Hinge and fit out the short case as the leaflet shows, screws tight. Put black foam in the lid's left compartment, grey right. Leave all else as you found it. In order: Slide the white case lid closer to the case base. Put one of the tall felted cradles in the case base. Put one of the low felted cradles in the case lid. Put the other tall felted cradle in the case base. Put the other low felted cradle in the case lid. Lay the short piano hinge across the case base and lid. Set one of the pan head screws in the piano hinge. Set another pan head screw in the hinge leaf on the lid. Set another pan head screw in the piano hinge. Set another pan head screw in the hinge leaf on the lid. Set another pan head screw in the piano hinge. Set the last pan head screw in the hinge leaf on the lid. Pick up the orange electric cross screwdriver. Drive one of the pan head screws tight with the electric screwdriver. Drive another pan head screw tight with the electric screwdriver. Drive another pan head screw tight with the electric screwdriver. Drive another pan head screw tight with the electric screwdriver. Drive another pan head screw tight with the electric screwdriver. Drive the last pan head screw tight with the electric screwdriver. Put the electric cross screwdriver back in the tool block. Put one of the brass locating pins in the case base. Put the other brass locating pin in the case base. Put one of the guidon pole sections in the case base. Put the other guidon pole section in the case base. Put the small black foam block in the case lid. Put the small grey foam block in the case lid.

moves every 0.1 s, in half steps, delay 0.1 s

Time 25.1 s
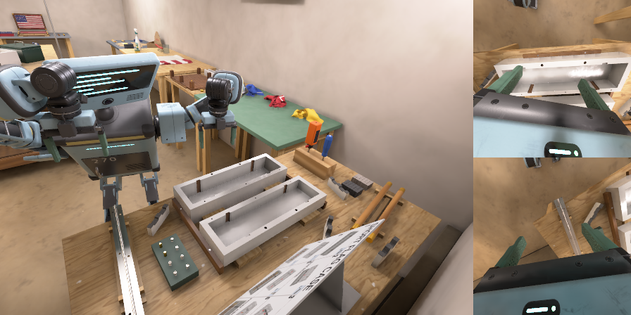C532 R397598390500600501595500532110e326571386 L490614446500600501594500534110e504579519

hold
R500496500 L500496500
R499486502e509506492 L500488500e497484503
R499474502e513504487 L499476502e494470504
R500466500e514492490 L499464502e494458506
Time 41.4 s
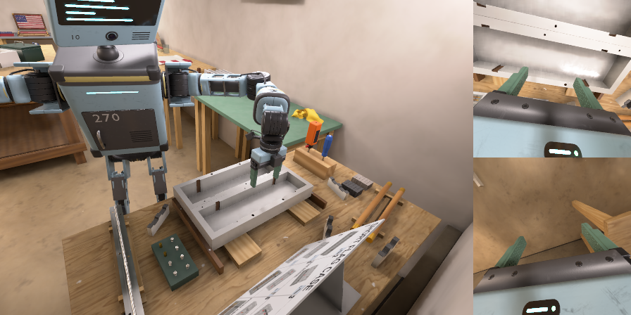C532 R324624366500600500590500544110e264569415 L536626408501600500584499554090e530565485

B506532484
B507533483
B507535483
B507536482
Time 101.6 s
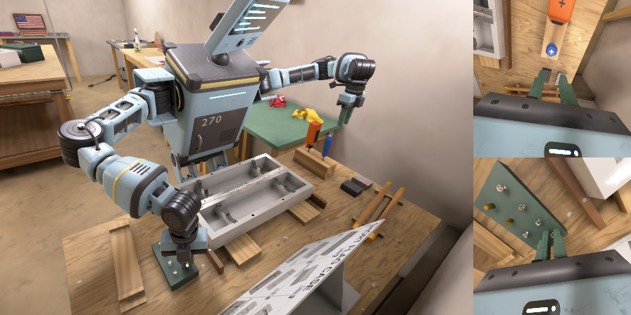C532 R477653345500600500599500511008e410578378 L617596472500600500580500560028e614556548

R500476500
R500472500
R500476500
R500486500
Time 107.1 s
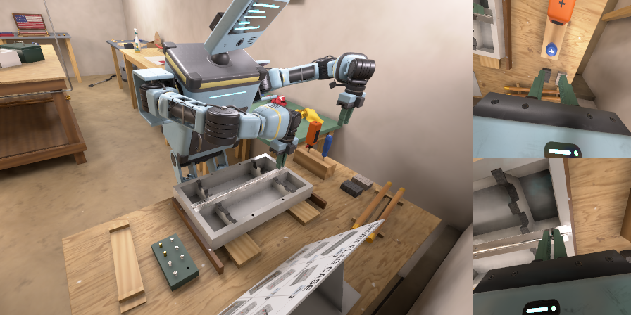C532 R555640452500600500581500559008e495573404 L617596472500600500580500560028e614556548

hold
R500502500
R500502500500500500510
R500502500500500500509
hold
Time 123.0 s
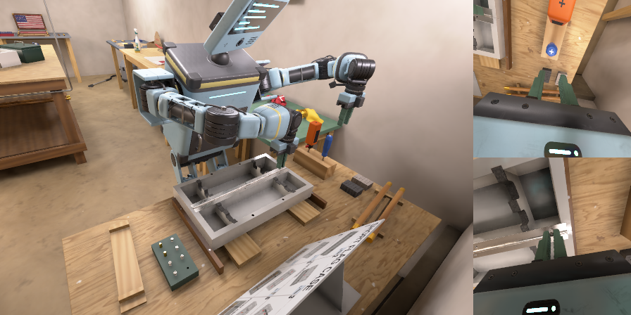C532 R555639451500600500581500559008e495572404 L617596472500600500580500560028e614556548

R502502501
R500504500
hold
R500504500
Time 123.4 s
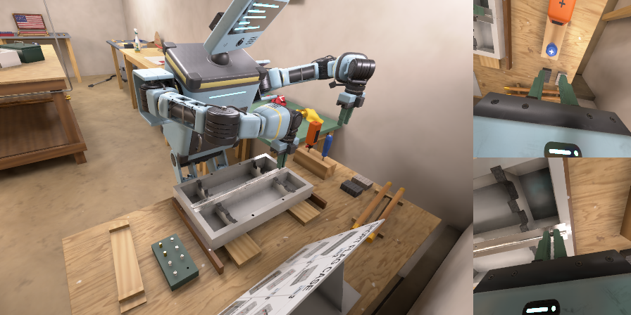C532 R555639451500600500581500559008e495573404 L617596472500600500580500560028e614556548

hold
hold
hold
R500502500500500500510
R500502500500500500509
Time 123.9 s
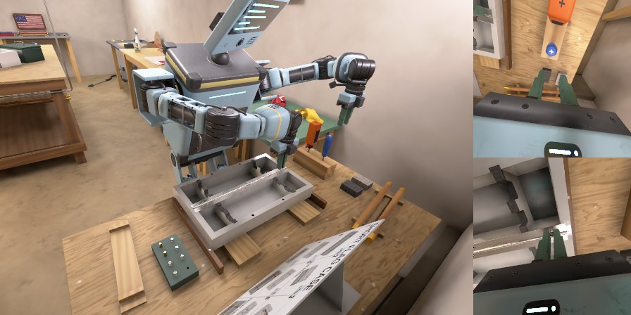C532 R555639451500600500581500559008e495573404 L617596472500600500580500560028e614556548

hold
hold
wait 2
R496478494
R490458486500500500503
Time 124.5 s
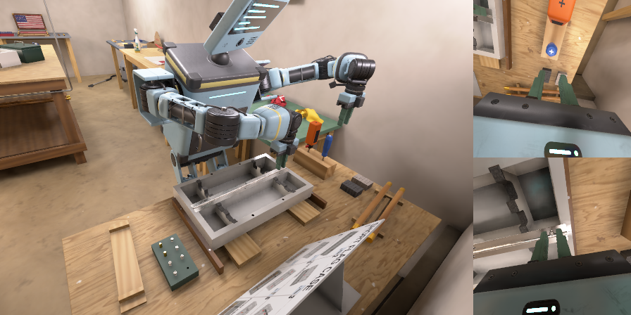C532 R555639451500600500581500559017e494572404 L617596472500600500580500560028e614556548

R471460466
R451476442
R438492425
R432502417500500500504
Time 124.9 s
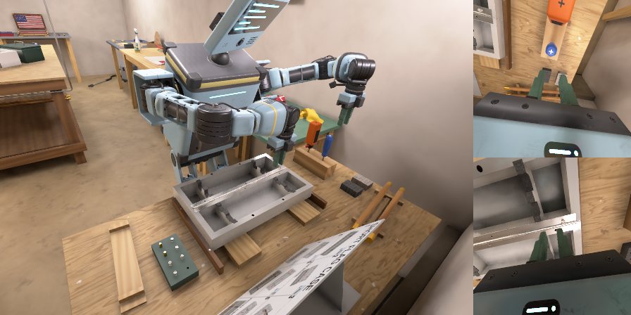C532 R547632442500600500581500559020e484568393 L617596472500600500580500560028e614556548

R429506414
R429506414499500502503e408494445
R429506414e408494454
R431506415e405498461
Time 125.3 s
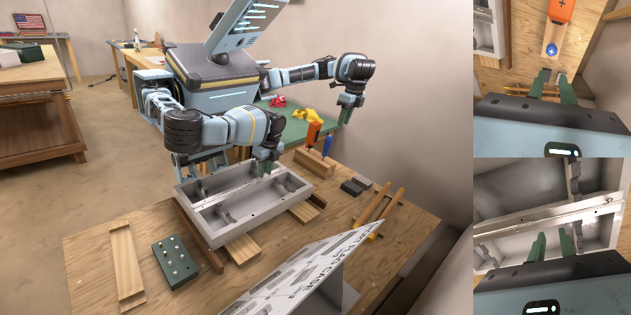C532 R532633423500600500581500559027e464568382 L617596472500600500580500560028e614556548

R429506414e403502467
R428506416e403502475
R428508416e403504482
R431504415498500499503e405502488
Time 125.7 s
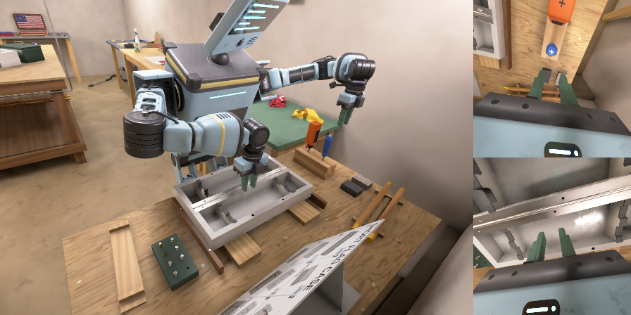C532 R516634405500600500581500559027e442568376 L617596472500600500580500560028e614556548

R431508415e408506493
R431504415e412504499
R429506414e417504505
R429506414e422506509 L500500500
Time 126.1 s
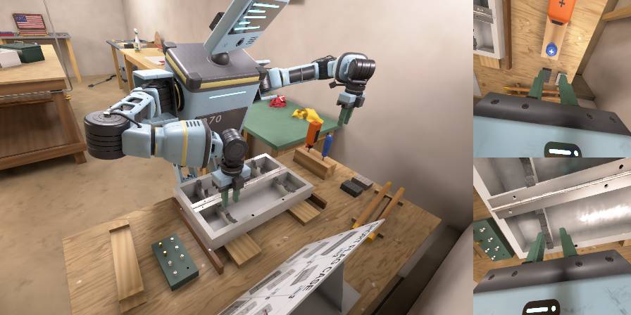C532 R500636386501600500581499559030e422570376 L617596472500600500580500560028e614556548

R429504414e429504513
R429506414e437506513
R431506415e443504515
R431510419
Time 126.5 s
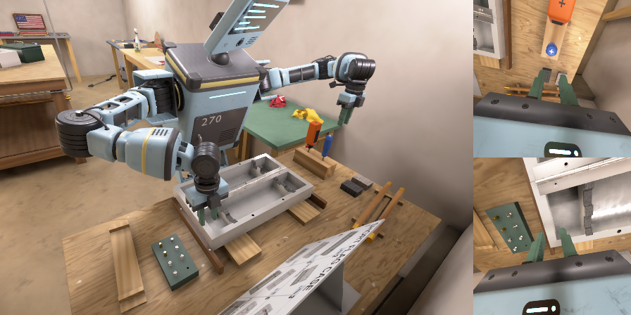C532 R484637367501600500581499559030e407571379 L617596472500600500580500560028e614556548

R440516426
R450532440499500502500
R471538466
R489540488
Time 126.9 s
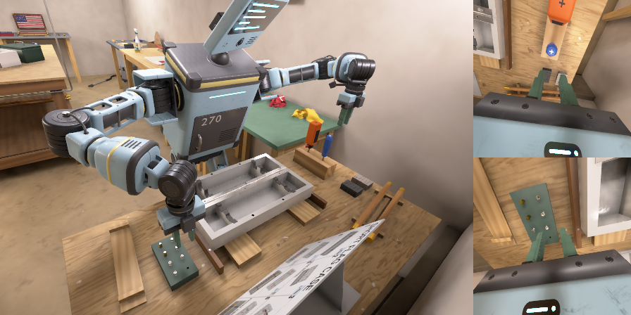C532 R472642353500600500581500559030e401573381 L617596472500600500580500560028e614556548

R499526497
R502510501
R502502501
hold
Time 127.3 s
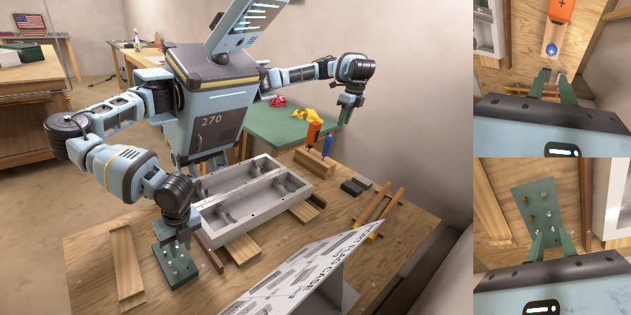C532 R471647352500600500581500559030e401575381 L617596472500600500580500560028e614556548

hold
R502510501500500500491
R502520501500500500487
R502524501
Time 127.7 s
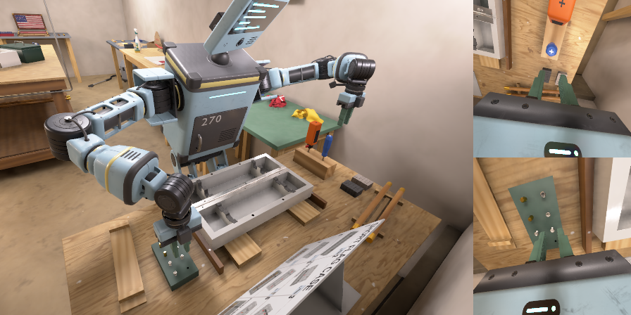C532 R472649352500600500581500559017e402575381 L617596472500600500580500560028e614556548

R500522500
R500518500
R500512500
hold
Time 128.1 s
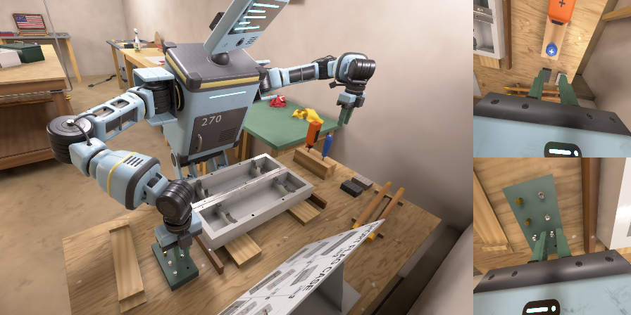C532 R472653352500600500581500559017e403577380 L617596472500600500580500560028e614556548

hold
R500500500500500500483
hold
hold
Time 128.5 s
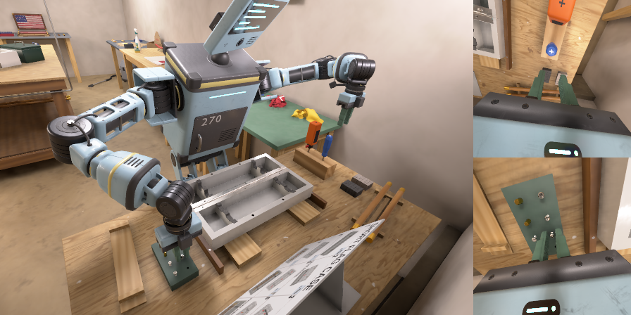C532 R472653352500600500581500559009e403577380 L617596472500600500580500560028e614556548

hold
R500498500
R500486500
R500474500
R500474500
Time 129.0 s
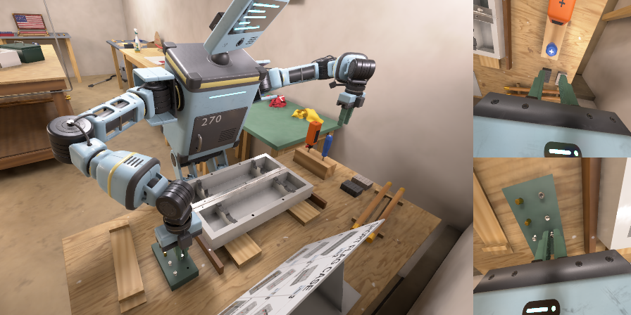C532 R472651352500600500581500559008e402576381 L617596472500600500580500560028e614556548

R500478500
R500486500
R500492500
hold
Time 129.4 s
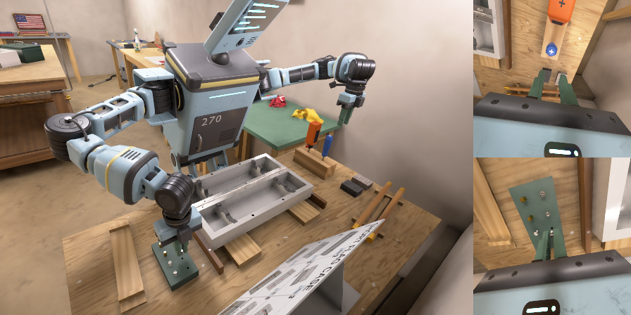C532 R472647352500600500581500559008e402575381 L617596472500600500580500560028e614556548

hold
hold
R503478509e500486500
R507456525e493478502
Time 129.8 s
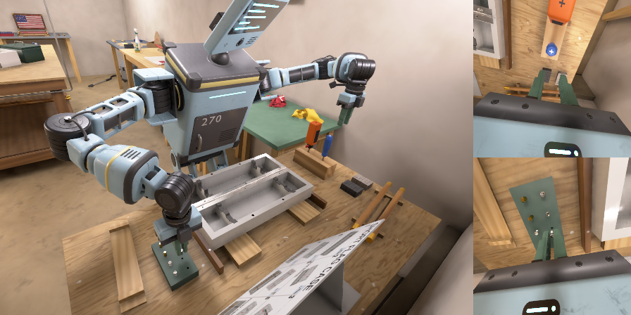C532 R472645353500600500581500559008e401574381 L617596472500600500580500560028e614556548

R513446550
R520450576
R524452588
R523460591
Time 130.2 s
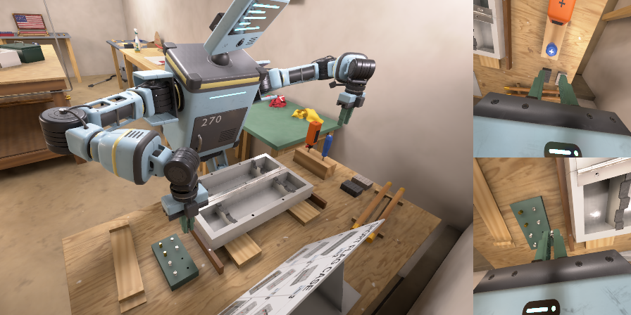C532 R476634368500600499581501559008e400570381 L617596472500600500580500560028e614556548

R525464592
R524468588e519482493
R521486572e523486493
R515506553e519496493
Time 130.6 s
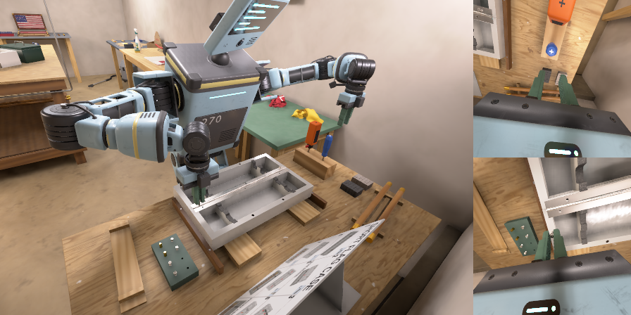C532 R481627386500600499581501559008e404567380 L617596472500600500580500560028e614556548

R508524528e512506495
R504530508
R500524500
hold
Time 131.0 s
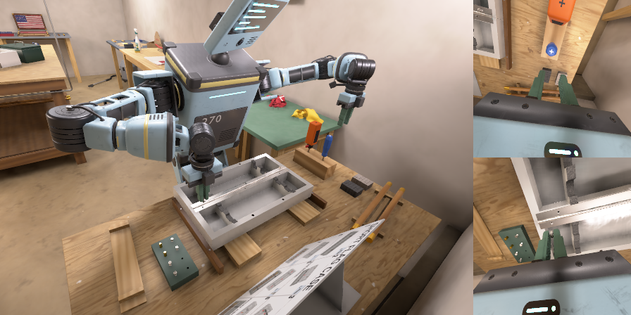C532 R482633390500600500581500559008e406569379 L617596472500600500580500560028e614556548

R500502500
hold
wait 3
R510508495
R518516489
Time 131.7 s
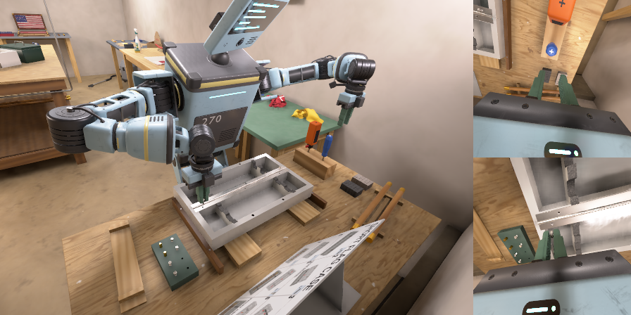C532 R482633390500600500581500559008e407569379 L617596472500600500580500560028e614556548

R518524489
R516530490
R511538493
R503540499
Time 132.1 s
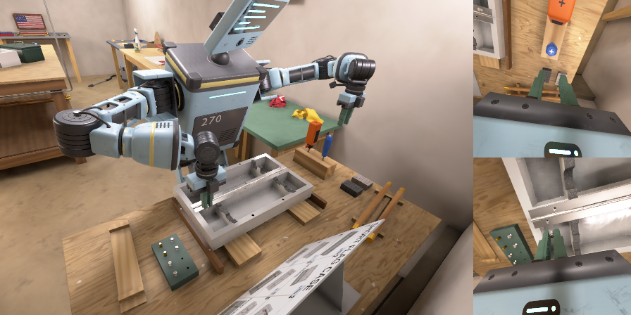C532 R486639387500600500581500559008e411572378 L617596472500600500580500560028e614556548

R496528505
R494512506501500498500
R496502507
R496500507
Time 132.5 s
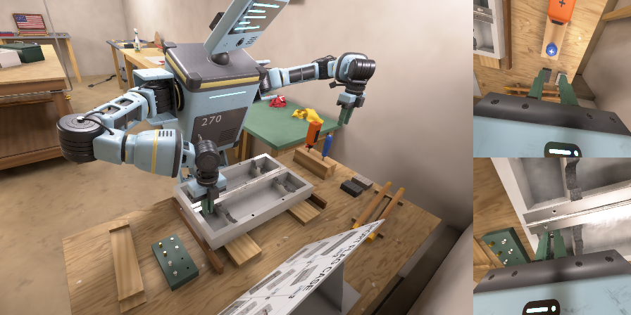C532 R485644388500600500581500559008e410574378 L617596472500600500580500560028e614556548

hold
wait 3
R497500501
R497500503
hold
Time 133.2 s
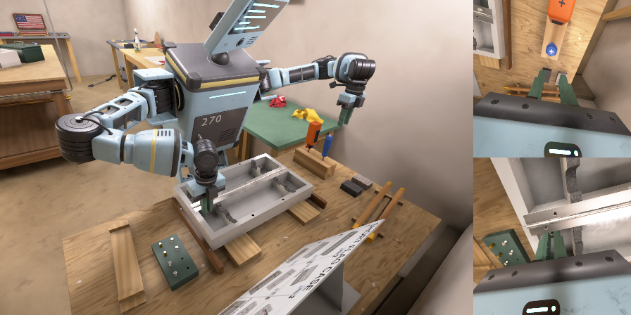C532 R485644389501600500581499559008e410574378 L617596472500600500580500560028e614556548

hold
R496500505
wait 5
R500500500
R503496497
R504480495
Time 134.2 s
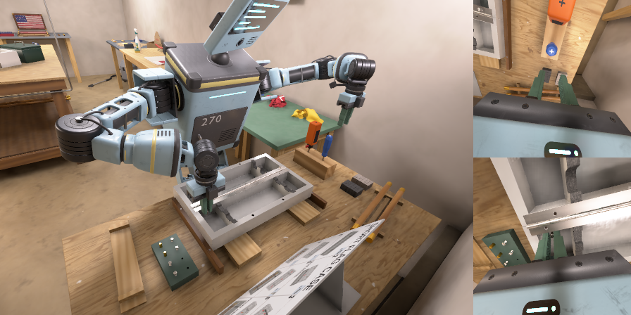C532 R485644389500600500581500559008e410574378 L617596472500600500580500560028e614556548

R501466496
R496460501
R490460505e492478504
R484470510
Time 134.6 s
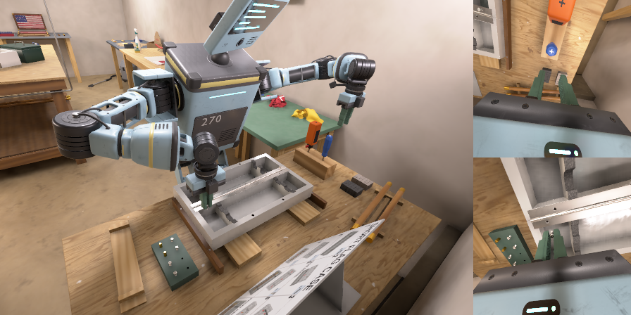C532 R485635389501600500581500559008e408570379 L617596472500600500580500560028e614556548

R481484513
R487492508
R494498504
hold
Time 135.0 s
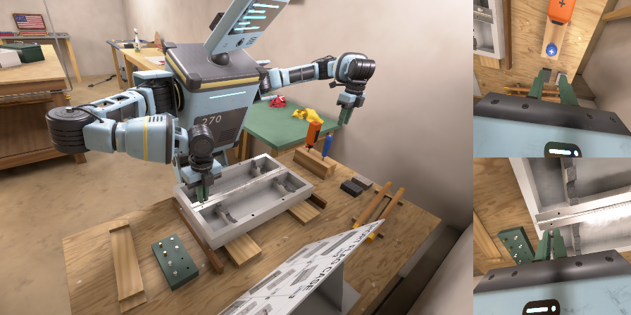C532 R482633391500600500581499559008e406569379 L617596472500600500580500560028e614556548

hold
hold
R497506503
R495514509
R496518507
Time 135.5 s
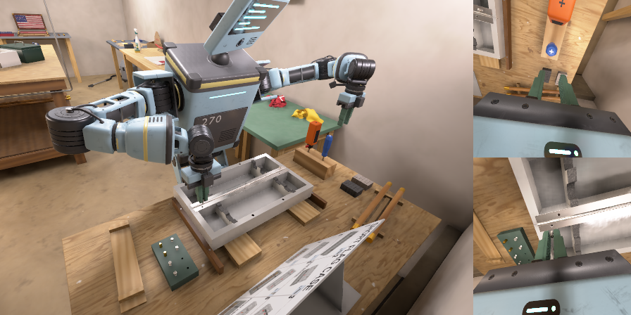C532 R481635392500600500581499559008e405570379 L617596472500600500580500560028e614556548

R497518503
R499514502
R500510500
R500508500
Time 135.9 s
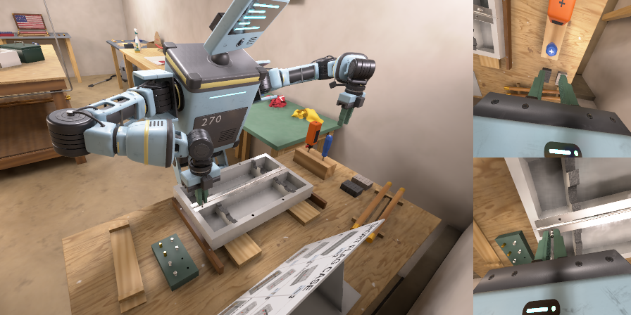C532 R481638392500600500581500559008e405571379 L617596472500600500580500560028e614556548

R500508500
R500508500
R500508500
hold
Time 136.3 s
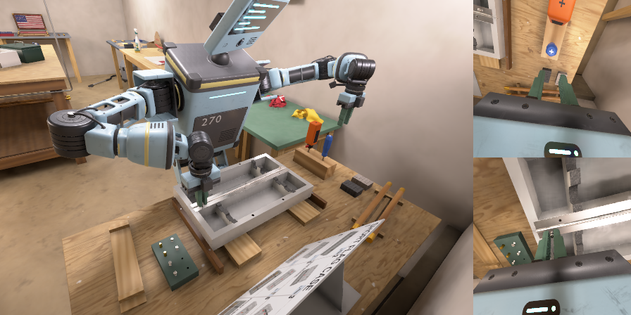C532 R481639392500600500581499559008e405572379 L617596472500600500580500560028e614556548

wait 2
R500500500
R500502500500500500510
R500502500500500500509
hold
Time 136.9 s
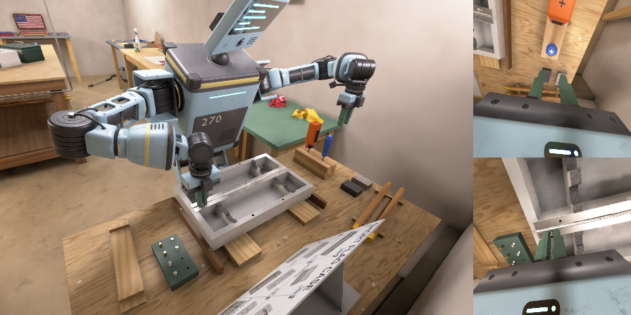C532 R481640392500600500581499559017e405572379 L617596472500600500580500560028e614556548

hold
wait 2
R499480497
R495462490500500500504
R486466470
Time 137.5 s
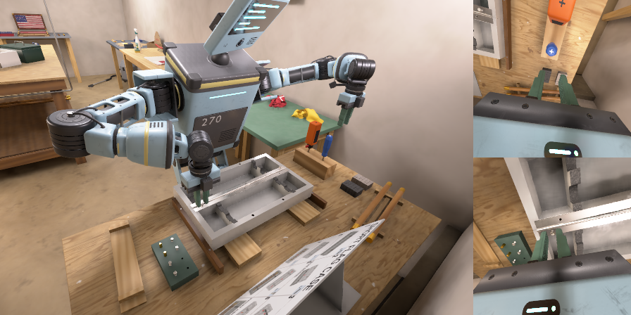C532 R481636391501600500581499559019e404571380 L617596472500600500580500560028e614556548

R477482447499500502506
R469498427
R464510415500500500504e466500514
R462518410
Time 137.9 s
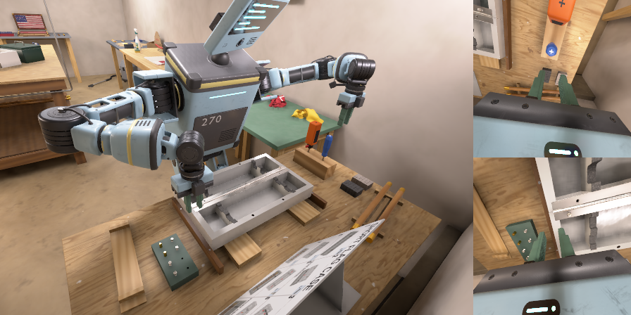C532 R474635376500600500581500559029e398570382 L617596472500600500580500560028e614556548

R463522413
R469534427
R478538445
R486540470
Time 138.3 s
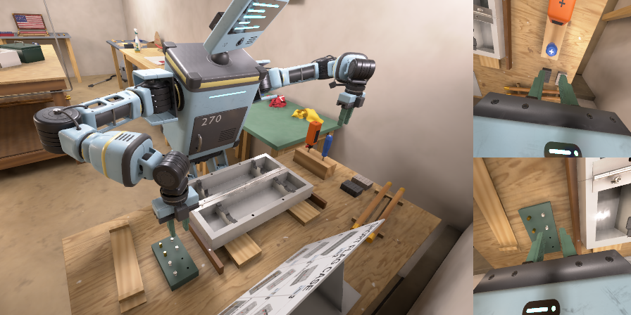C532 R467641360500600501580500559029e395573384 L617596472500600500580500560028e614556548

R495536490
R500524500
R502510501
R502502501
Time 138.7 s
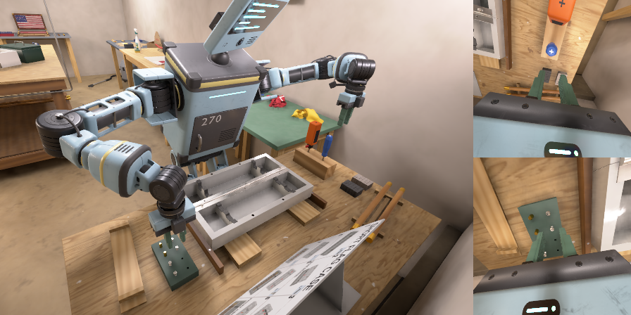C532 R467647359500600500580500559029e395575384 L617596472500600500580500560028e614556548

hold
hold
R500510500500500500492
R500520500500500500488
R500524500
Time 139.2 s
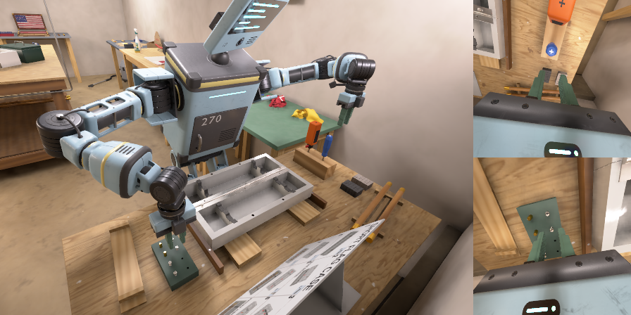C532 R467649359500600500580500559017e396575383 L617596472500600500580500560028e614556548

R500522500
R500518500
R500512500
hold
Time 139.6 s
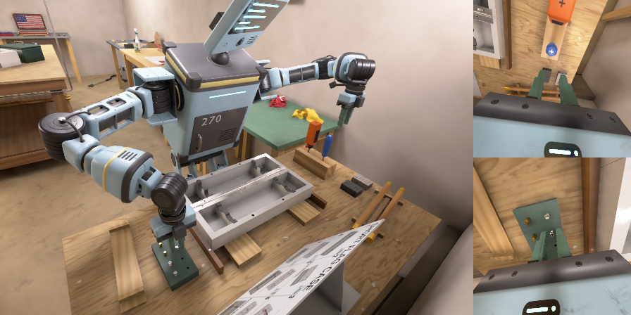C532 R467653359500600500580500559017e396577383 L617596472500600500580500560028e614556548

hold
R500500500500500500483
hold
hold
